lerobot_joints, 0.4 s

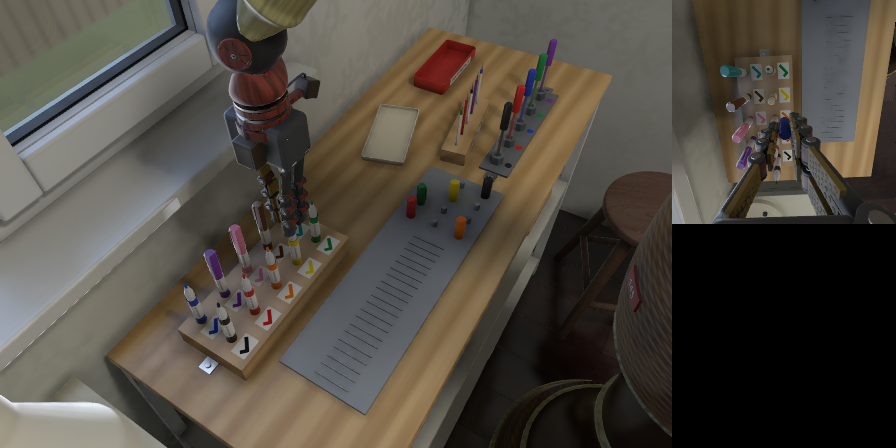R joints 0 38 21 81 0 40 -69, 680 5 194, -1 0 -100, -94 35 1, 16. Torso joints 350. Camera 463 476 755, 19 -63 -76, -97 -23 -6
{"j1.pos": -0.5, "j2.pos": 38.0, "j3.pos": 21.0, "j4.pos": 81.3, "j5.pos": -0.3, "j6.pos": 40.0, "j7.pos": -68.8, "grip.pos": 12, "t1.pos": 350.4}

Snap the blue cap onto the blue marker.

{"j1.pos": -5.3, "j2.pos": 48.4, "j3.pos": 15.5, "j4.pos": 67.3, "j5.pos": 0.1, "j6.pos": 48.7, "j7.pos": -64.3, "grip.pos": 0, "t1.pos": 350.3}
